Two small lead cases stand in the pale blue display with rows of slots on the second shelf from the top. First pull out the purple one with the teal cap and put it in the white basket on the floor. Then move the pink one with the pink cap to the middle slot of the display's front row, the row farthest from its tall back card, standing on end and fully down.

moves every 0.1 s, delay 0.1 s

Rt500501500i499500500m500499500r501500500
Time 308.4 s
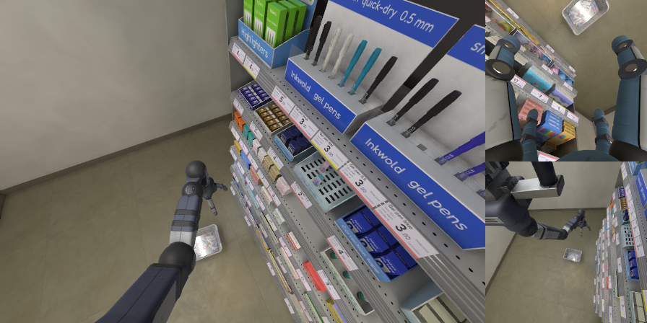C558 R464687317500600500456500590150t500414647i586500647m500586647r414500647e461627251

Ri496500501m500496501r504500501
Rt500522506i485500504m500485504r515500504
Rt500523506i485500504m500485504r515500504
Rt500523505i485500503m500485503r515500503
Rt500518502i485500502m500485502r515500502
Rt500514501i485500502m500485502r515500502
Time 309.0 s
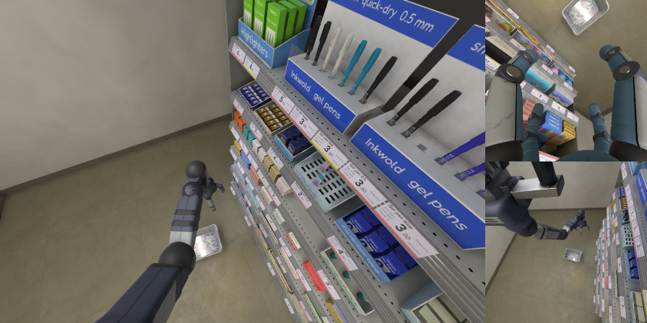C558 R464687317500600500456500590112t500440653i568500651m500568651r432500651e461627251

Rt500510500i485500501m500485501r515500501
Rt500507499i485500500m500485500r515500500
Rt500507498i485500499m500485499r515500499
Rt500508497i485500499m500488499r515500499
Rt500509496i485500498m500490498r515500498
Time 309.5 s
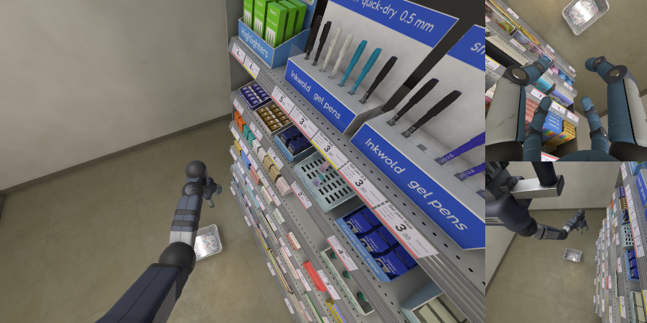C558 R464687317500600500456500590073t500456652i545500652m500545652r455500652e461627251

Rt500509496i486500497m500493498r511500498
Rt500508496i486500497m500494498r508500498
Ri486500496m500495498r505500498 B498502498
Rt500502499i486500496m500495498r504500498 B494508493
Ri487500495m500496498r504500498 B488517486
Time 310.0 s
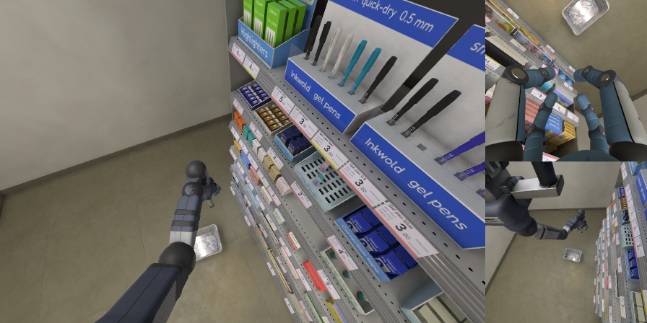C558 R464687317500600500456500590050t500468647i524500647m500535649r469500649e461627250

Ri487500494r503500498 B482526480
Ri487500494 B476533473
Ri488500493 B471540468
Ri488500492 B467546463
Ri489500492 B464550459
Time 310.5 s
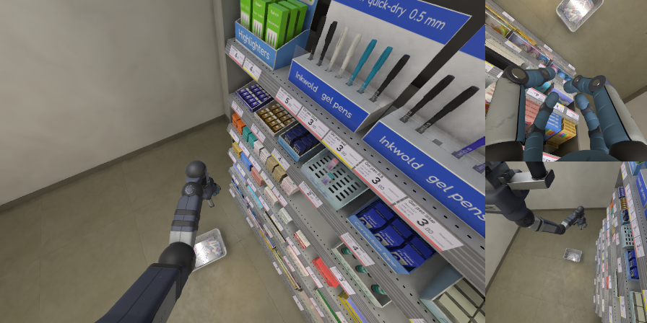C558 R464687317500600500456500590047t500468647i504500638m500532647r473500647e463627249

Ri489500491 B463553456
Ri490500491 B461556455
Ri490500490 B461557455
Ri491500490 B461556455
Ri491500490 B463553457
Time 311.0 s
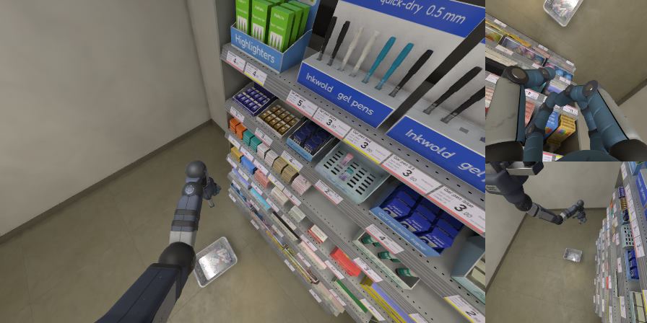C558 R464687317500600500456500590047t500468647i489500625m500532647r473500646e464627249

Ri492500489 B465549460
Ri494500490 B468545463
Ri496500492 B472539468
Ri498500494 B477532474
Ri499500494 B483524480
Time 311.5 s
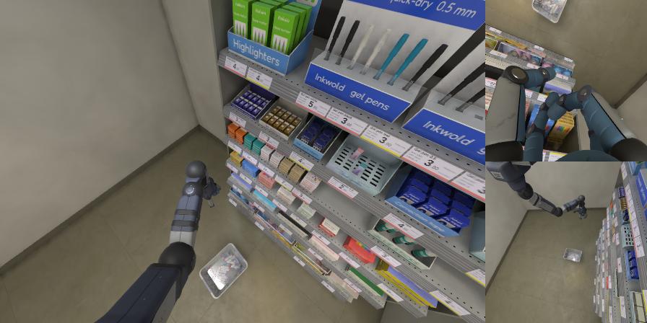C558 R464687317500600500456500590047t500468647i479500610m500532647r473500646e463627250

B488516486
Ri500500495 B494508493
Ri500500495
Ri500500495
Ri500500495
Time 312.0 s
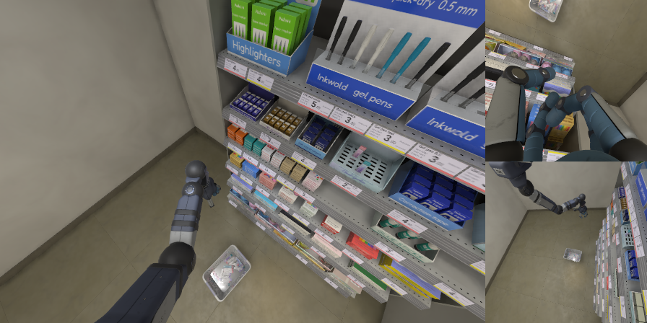C558 R464687317500600500456500590047t500468647i478500602m500532647r473500646e461627251

Ri500500495
Ri501500495
Ri501500496
Ri501500497
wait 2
R506497505502501500500
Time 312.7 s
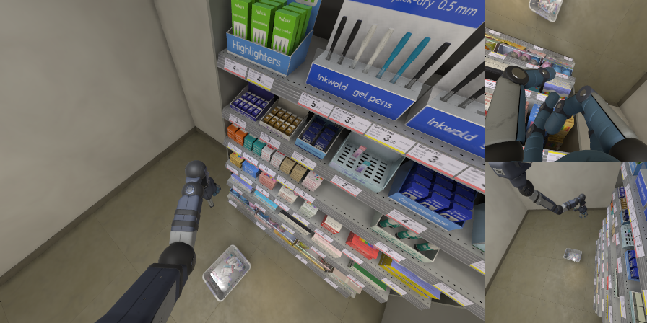C558 R464687317500600500456500590047t500468647i479500594m500532647r473500646e461627251

R513493511505502500500
R522488517508503499500
R529484520510504498500
R535480521512504498500
R538477520514504497500
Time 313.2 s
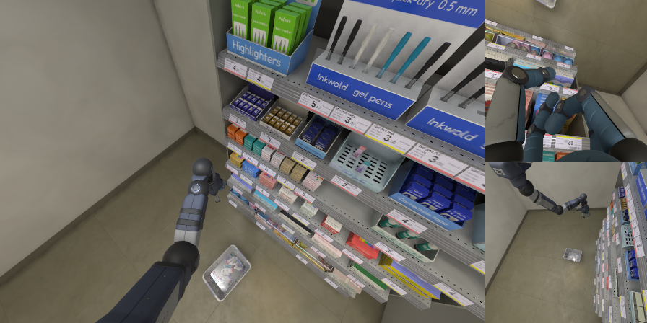C558 R473682324501599510460491591047t500468647i480500594m500532647r473500646e464626251

R540474517514505496500
R542473514513505496500
R542471511513505496500
R541470507513505495500
R542470503513505493500
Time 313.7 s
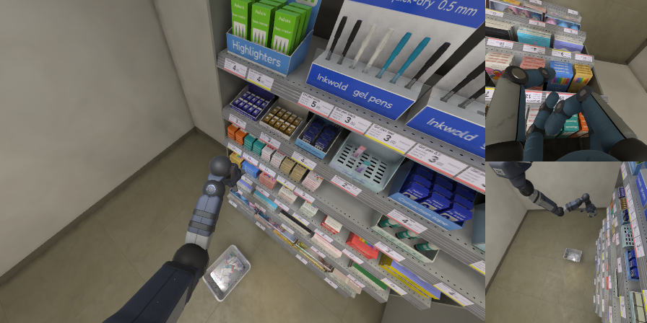C558 R494668334509594534466471590047t500468647i480500594m500532647r473500646e471626250

R542470500512504492500
R542469497511502492500
R540468495510501491500
R540468492510501490500
R540468489509501489500
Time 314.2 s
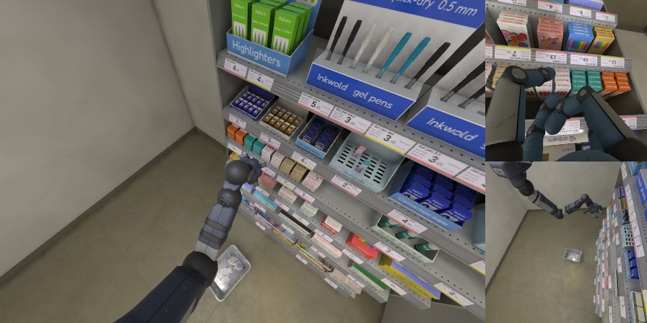C558 R516651334524582552466457584047t500468647i480500594m500532647r473500646e477628246

R539467487508500488500
R538467485507500487500
R538467484506500486500
R538468483505500485500
R538467482504499484500
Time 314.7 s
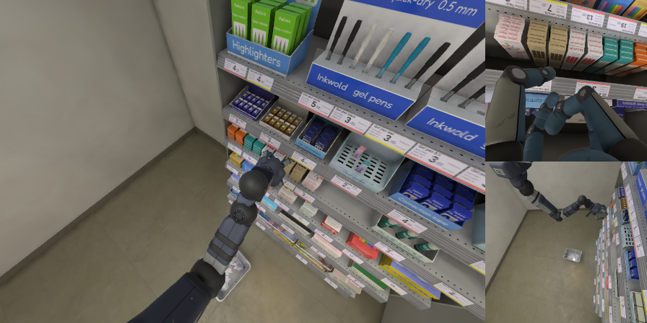C558 R537633328541567562456454577047t500468647i480500594m500532647r473500646e482628241

R538468481503499484500e518497491
R538469482502499484500e521496491
R539470482501498484500
R539472484500497483500
R542472484499496483500
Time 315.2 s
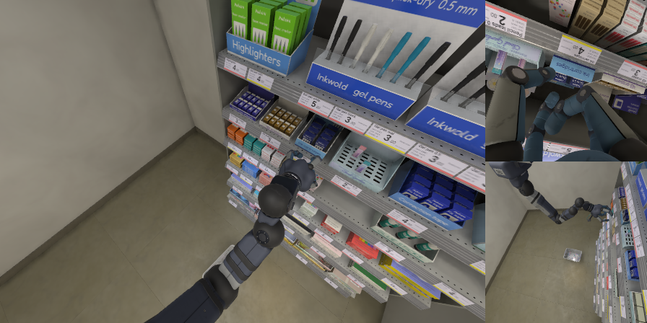C558 R558616318556549566442466574047t500468647i480500594m500532647r473500646e491627237

R542475484497495484500
R544477484496494485500
R543481485495493486500
R540484485495493488500
R531488486496493491500
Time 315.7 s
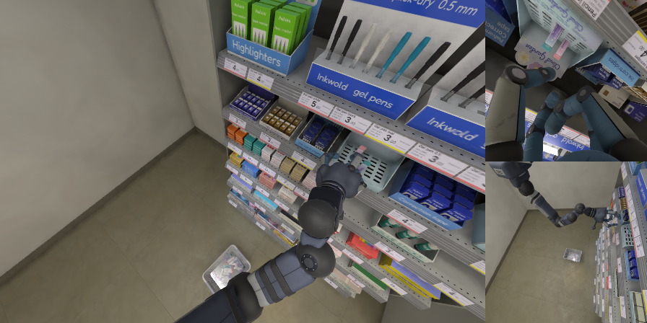C558 R581602310562536570428489569047t500468647i480500594m500532647r473500646e507619233

R522492488497494494500
R512496493
R504499498500499499500
hold
hold
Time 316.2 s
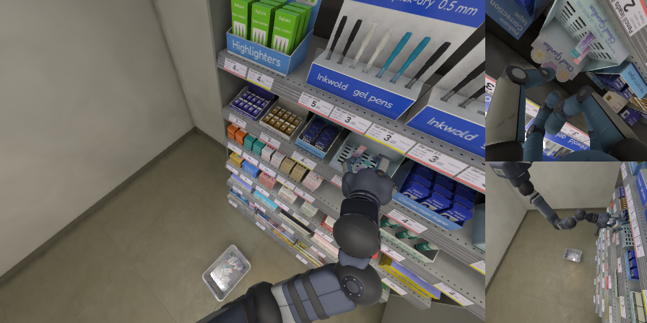C558 R591599305559533574422500563047t500468647i480500594m500532647r473500646e515614229

R503506503
R506514506501500499500
R509523509502500498500
R512527511503500497500
R514526512503500497500
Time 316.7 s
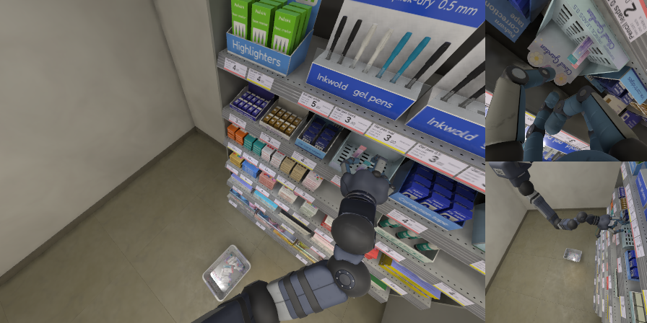C558 R594604308559531574422500562047t500468647i480500594m500532647r473500646e512616229

R514523513503500498500
R513515513
R511507513
R509502512
R508501510
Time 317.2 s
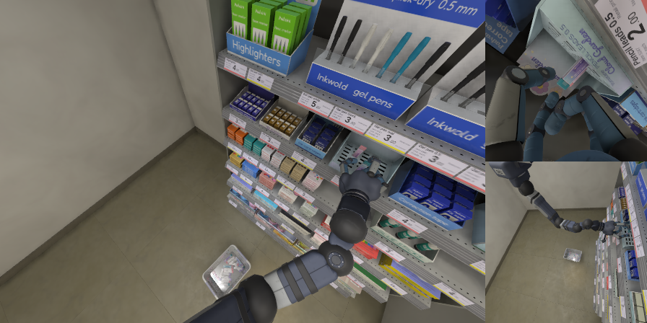C558 R600614315560526576422500562047t500468647i480500594m500532647r473500646e512616232

R505500506
hold
hold
R500500499
R500500498
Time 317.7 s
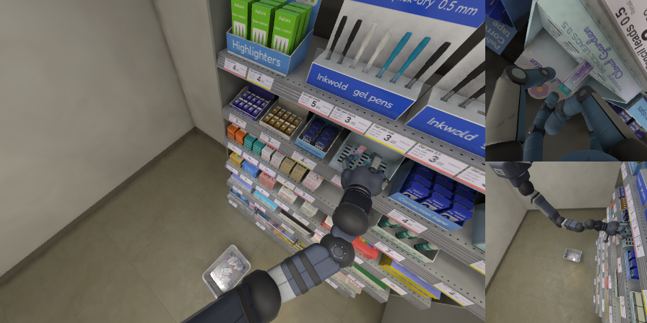C558 R603614317560526576422500562047t500468647i480500594m500532647r473500646e513614234

hold
hold
hold
Rt500510501m500494501
hold
Rt500511500m500494501
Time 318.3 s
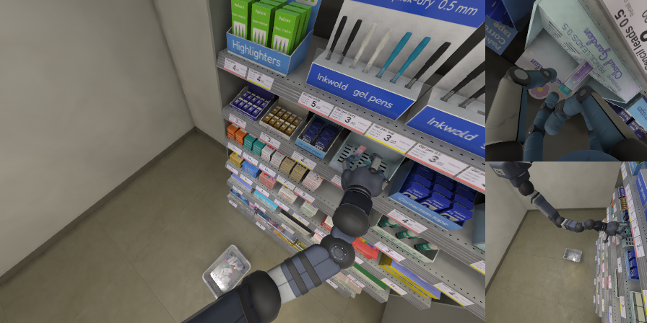C558 R603614317560526576422500562040t500473648i480500594m500529648r473500646e513614234

Rt500509499m500492500
Rt500506499m500492499
Rm500491498
hold
hold
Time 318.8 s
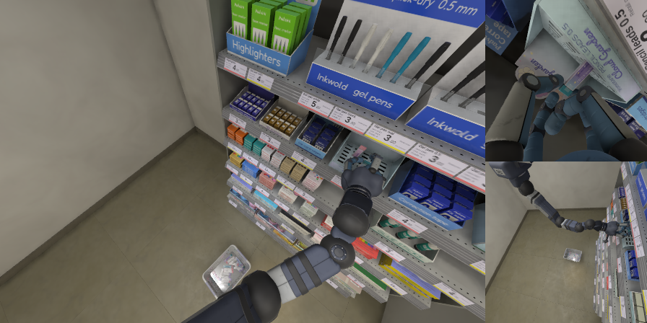C558 R603614317560526576422500562018t500484647i480500594m500518647r473500646e513614234

Rm500497499
Rm500496499
Rm500495499
Rt500502499m500495499
R500499500t500503498m500495498
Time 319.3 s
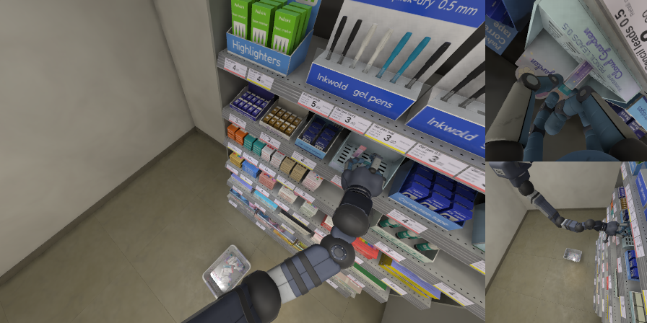C558 R603614317560526576422500562016t500483647i480500594m500516647r473500646e513614234

R500495500t500504498
R500491500t500505497
R500487500
R500485500
R500486500
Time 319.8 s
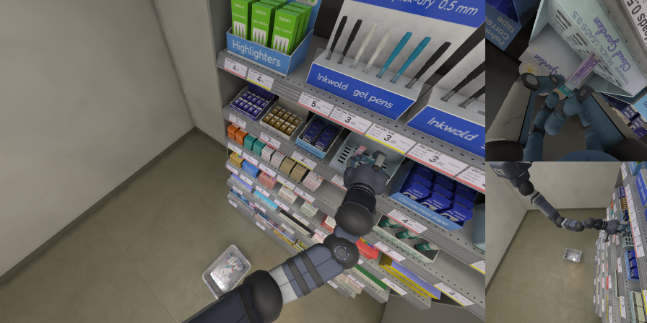C558 R603609317560526575422500562015t500485646i480500594m500516647r473500646e514613234

R500487500
R500492500
hold
hold
R493500492
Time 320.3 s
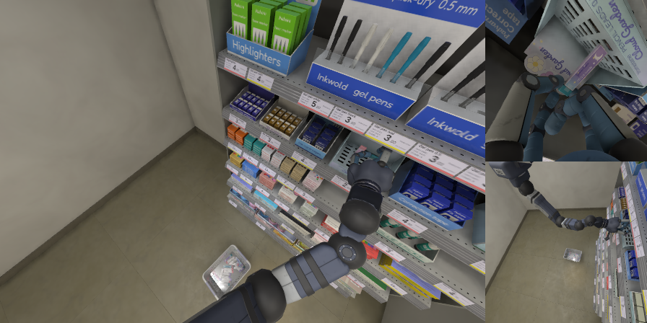C558 R603605317560526575422500562015t500485646i480500594m500516647r473500646e515611235

R486500483
R478501472
R472501467
R466507467500499501500
R463514474501498503500
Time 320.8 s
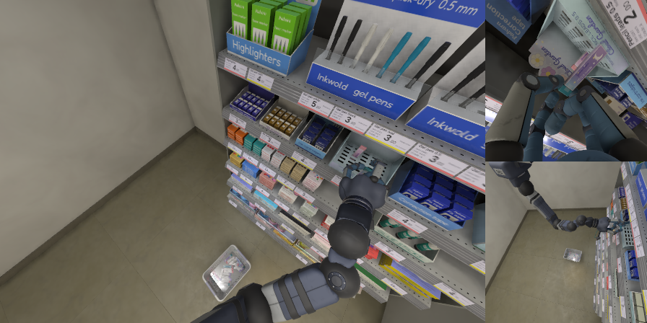C558 R592605305560526575422500563015t500485646i480500594m500516647r473500646e510619228

R466526493501496506500
R471536512501494508500
R474540523501494509500
R474542524500495509500
R474543523499495508500
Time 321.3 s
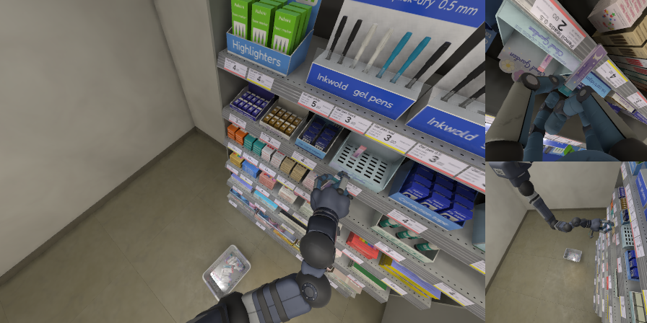C558 R575622306551532580418489556015t500485646i480500594m500516647r473500646e499627223

R474543521499495508500
R473543518499496509500
R472543516499497508500
R471543514498497508500
R471543513497497507500
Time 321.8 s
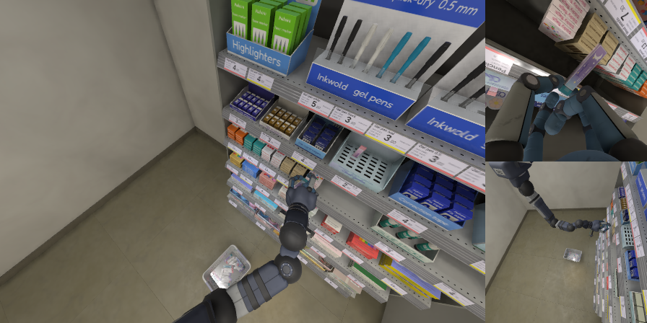C558 R560646317539540583417477550015t500485646i480500594m500516647r473500646e490631224

R471544511497497507500
R469545508497497507500
R469544505497497507500
R469543504496497506500
R469543501495498505500
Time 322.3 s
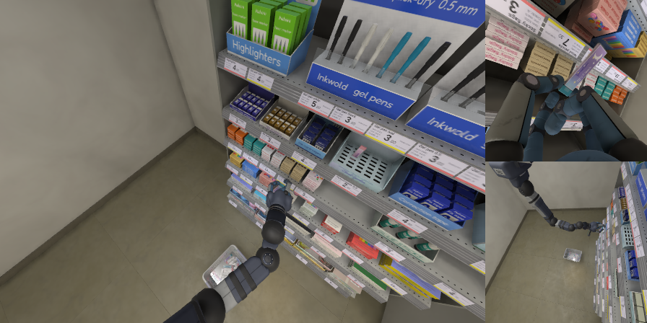C558 R544669322528550582418469547015t500485646i480500594m500516647r473500646e482634224

R469543499495498505500
R468544496495498505500
R468543494495498505500
R467543491494498504500
R468541489493498504500
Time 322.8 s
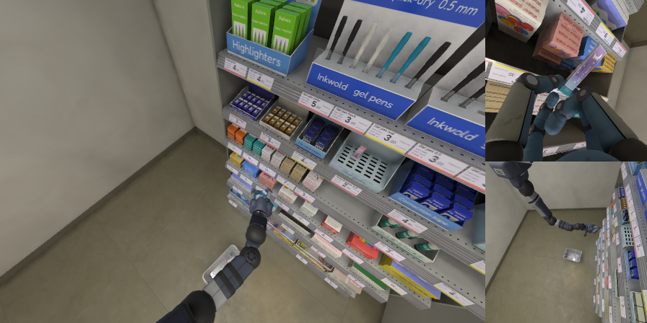C558 R527693320520559578419466547015t500485646i480500594m500516647r473500646e475636223

R468541486493498503500
R468540484493498503500
R468539481493497503500
R469538479493497502500
R470537476492497501500
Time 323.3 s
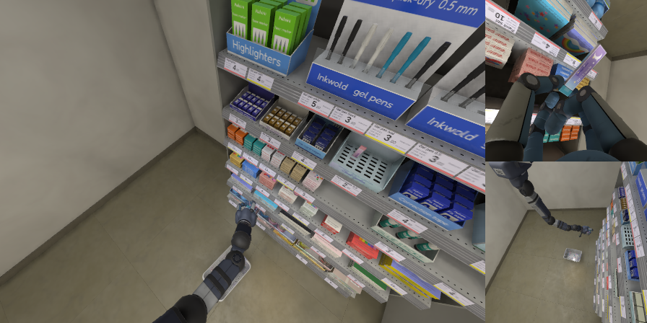C558 R509715311514569571418467548015t500485646i480500594m500516647r473500646e470637220

R469536474492497501500
R471535472492497501500
R471535469492497501500
R472532467492497500500
R473531465491497499500
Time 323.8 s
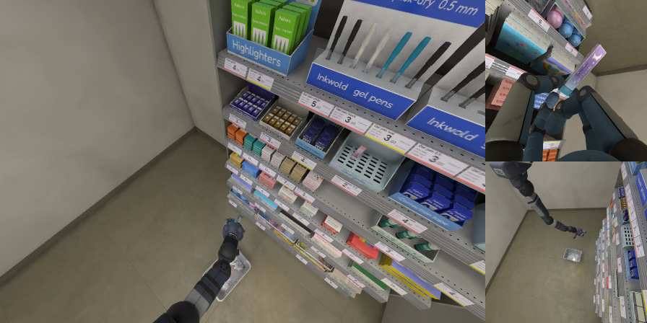C558 R493734296509579561416473547015t500485646i480500594m500516647r473500646e466638217

R474530463491496499500
R476528462491496499500
R477526458491495498500
R479524457491495498500
R481523455491495497500
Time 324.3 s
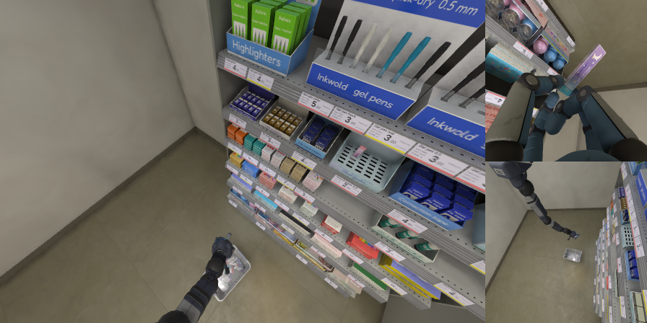C558 R480750275507588548412483544015t500485646i480500594m500516647r473500646e461638212

R482521455491495497500
R483519452490494497500
R486517452490494497500
R487516452491494497500
R488514455492494498500
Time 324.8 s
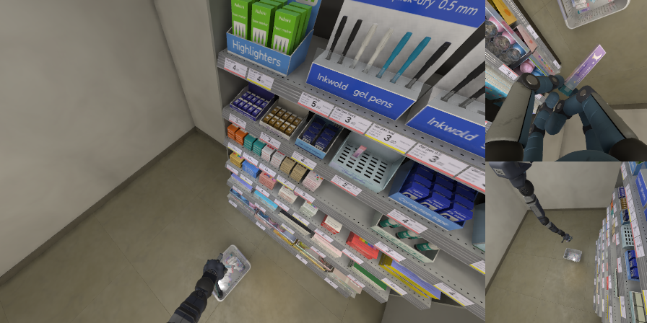C558 R471760249508594533407495536015t500485646i480500594m500516647r473500646e458639207

R490512462493495499500
R494509473495497499500
R497504487497498499500
R499501495
hold
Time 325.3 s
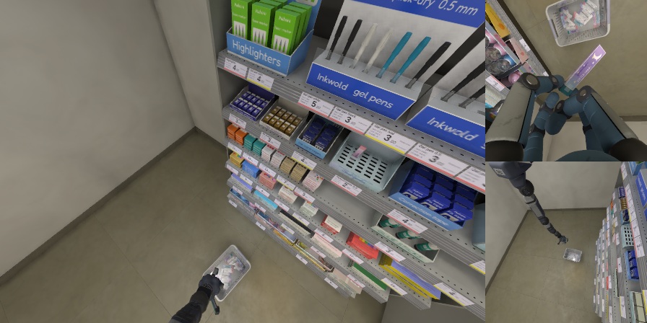C558 R467765234508597525405500530015t500485646i480500594m500516647r473500646e458639206

hold
hold
R500502500e501501504
R500505500e501505504
R500509501e500509502
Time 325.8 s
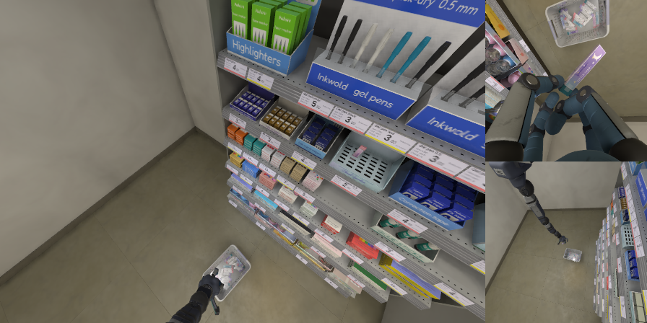C558 R467765234508597524405500530015t500485646i480500594m500516647r473500646e459638207

R500513500e500513500
R500516500e500517499
R500520500e501519504
R500523500e506520519
R500526501e508520524
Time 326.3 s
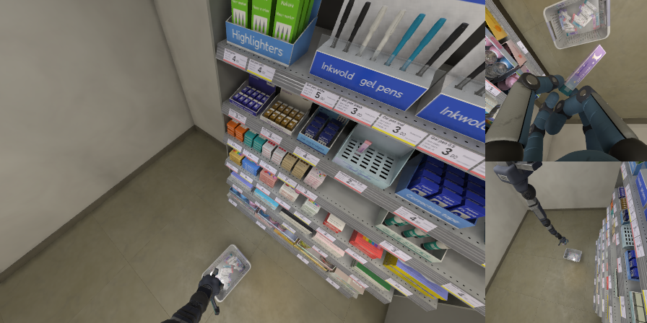C558 R467765234508597524405500530015t500485646i480500594m500516647r473500646e459637208

R500526501e504521513
R500526499e501522502
R500526499e500522499
R500526501e500522500
R500526500e500522500
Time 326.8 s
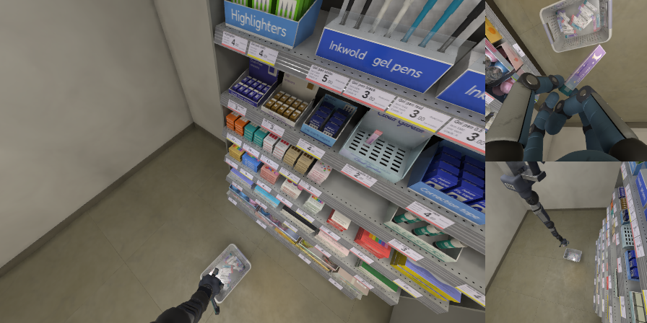C558 R467766234508597524405500530015t500485646i480500594m500516647r473500646e461637214

R500527500e500522500
R500527500e500522500
R500526500e500522500
R500526500e500522500
R500527500e500522500
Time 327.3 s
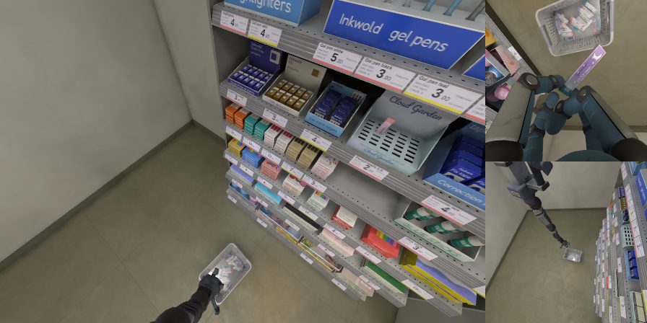C558 R467766234508597524405500530015t500485646i480500594m500516647r473500646e461637214

R500525501e500522500
R500525501e500522500
R500526500e500522500
R500526500e501522500
R500526500e500522500
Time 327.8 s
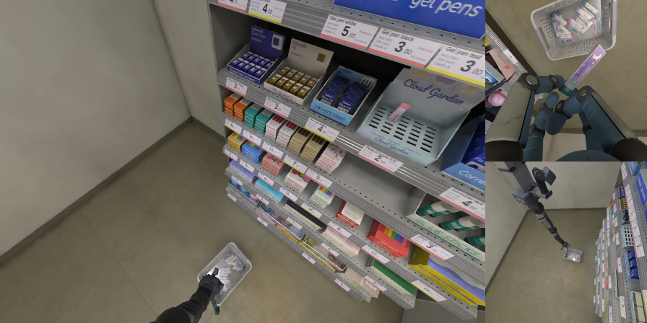C558 R467766234508597524405500530015t500485646i480500594m500516647r473500646e461637214

R500526500e500522500
R500526500e500522500
R501525500e500522500
R501526501e500522500
R500526500e500522500
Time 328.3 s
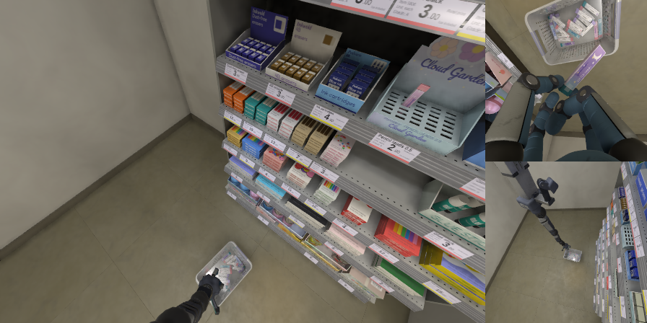C558 R467766234508597524405500530015t500485646i480500594m500516647r473500646e461637214

R500526500e500522500
R500526500e500522500
R500526501e500522500
R500526500e500522500
R500525500e500522500
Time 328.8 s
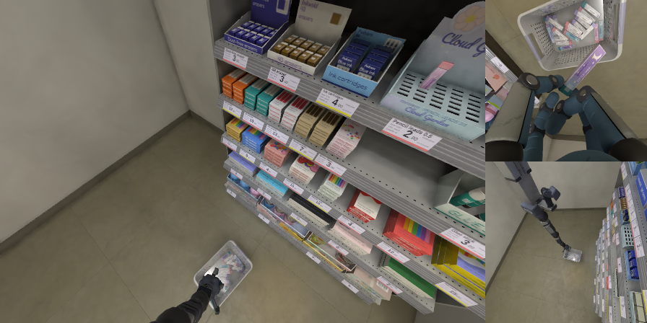C558 R467766234508597524405500530015t500485646i480500594m500516647r473500646e461637214

R500526500e500522500
R500525500e500522499
R500522500e499523495
R500518500e491522472
R500513499e492517475
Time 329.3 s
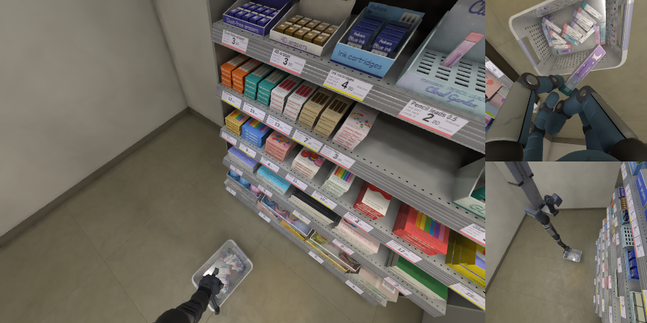C558 R467766234508597524405500530015t500485646i480500594m500516647r473500646e461637213

R499508498e497510491
R501504503501500500500e501504502
Re501502502
hold
hold
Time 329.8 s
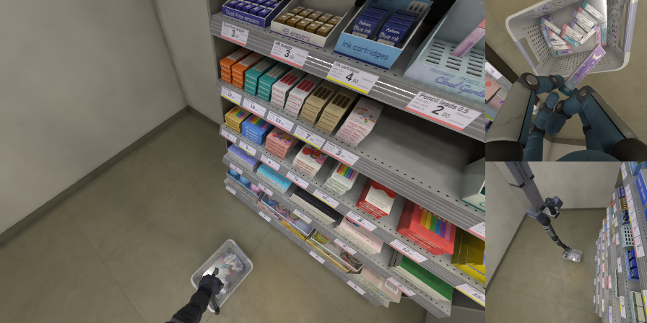C558 R467765234508597525405500530015t500485646i480500594m500516647r473500646e459639207

hold
hold
R500503500e500503500
R500507500e500507500
R500512500e500512500
R500516500e500516500
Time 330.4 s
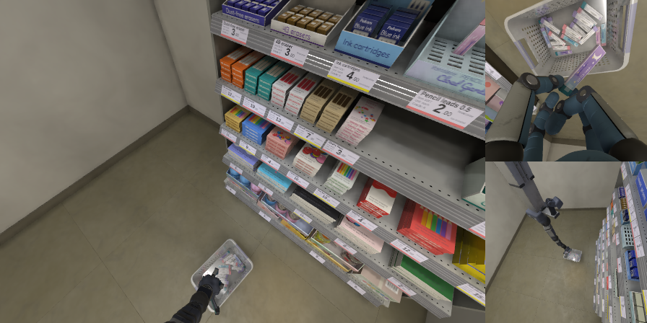C558 R467765234508597525405500530015t500485646i480500594m500516647r473500646e459639207

R500521500e504519511
R500526500e509520526
R500528501e506521520
R500527501e502522506
R499526498e500522500
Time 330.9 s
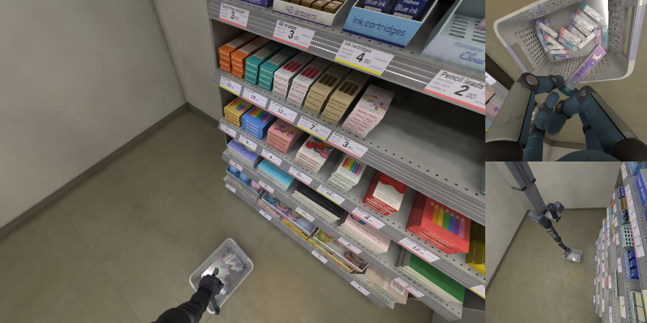C558 R467766234508597525405500530015t500485646i480500594m500516647r473500646e461638214

R500526499e500522500
R501526501e500522500
R500525501e500522500
R500527500e500522500
R500527500e500522500
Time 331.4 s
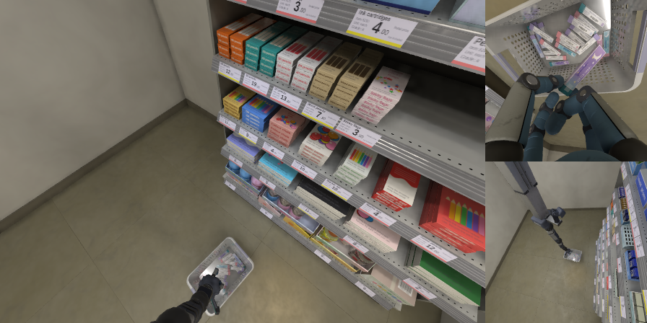C558 R467766234508597524405500530015t500485646i480500594m500516647r473500646e461638214

R500526500e500522500
R500526500e500522500
R500527500e500522500
R500526500e500522500
R500525500e500522500
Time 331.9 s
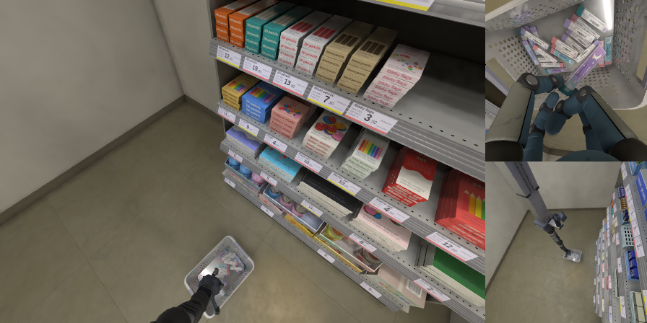C558 R467766234508597524405500530015t500485646i480500594m500516647r473500646e461638214

R500526500e500522500
R500526500e500522500
R500526501e500522500
R500525501e500522500
R500522500e497523492
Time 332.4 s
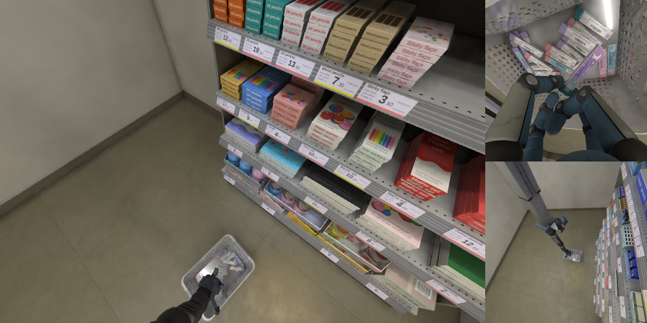C558 R467766234508597524405500530015t500485646i480500594m500516647r473500646e461638214

R501517500e491521472
R500510498e492514477
R499504498e498505493
Re501501502
hold
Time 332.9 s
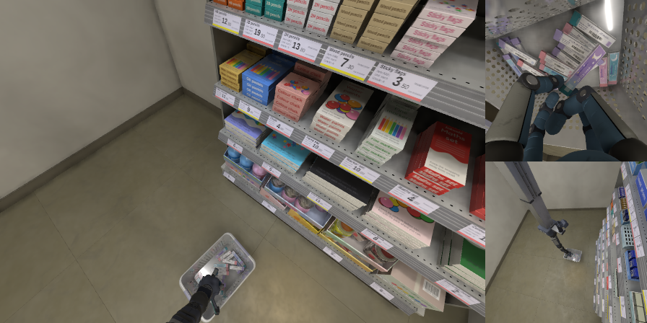C558 R467765233508597524405500530015t500485646i480500594m500516647r473500646e459639207

hold
hold
Rt500499501m500500499
Rt500499502m500499499
Rt500499502
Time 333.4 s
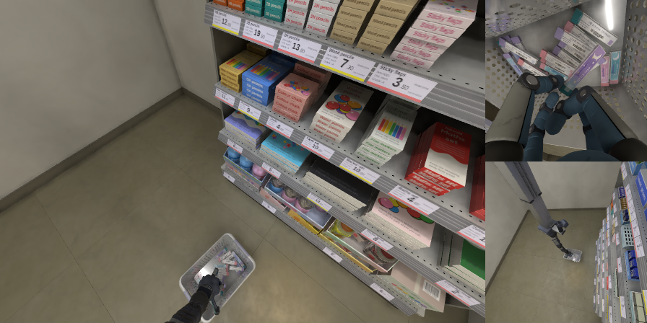C558 R467765234508597525405500530016t500485646i480500594m500517647r473500646e459639207

Rt500501501m500497498
Rt500503499
Rt500504498m500497499
Rt500505496
Rt500505495m500497500
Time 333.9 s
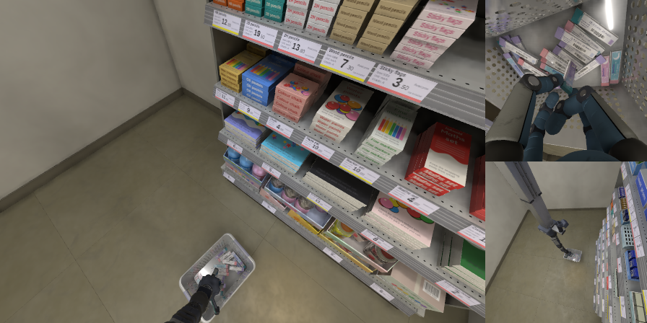C558 R467765234508597525405500530016t500484648i480500594m500516646r473500646e459639207

Rt500504495m500496500
Rt500502497m500494499
Rt500501499m500492498
hold
Rt500491500m500506499
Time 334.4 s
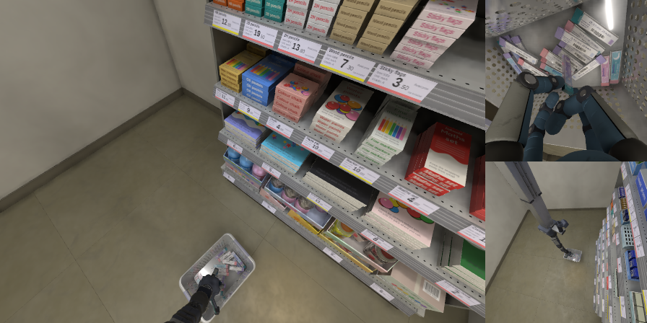C558 R467765234508597525405500530015t500485644i480500594m500517648r473500646e459639207

Rt500492497
Rt500492497
Rt500490501m500506500
Rt500493504m500507500
Rt500495504m500507500
